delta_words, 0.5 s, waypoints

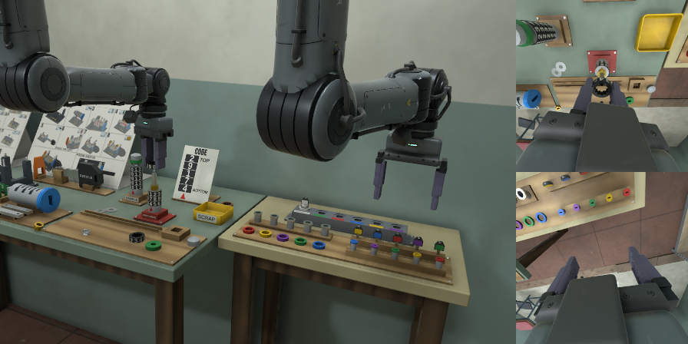R 300 250 755, 0 100 0, 90 0 -43, 94. L -258 287 1048, 0 100 0, 83 0 -56, 34. Base. Camera 1244, 1 27 96, 100 -5 0

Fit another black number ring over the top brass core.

R right 0 L left 1 down 24 near 1 close 34 B500500500
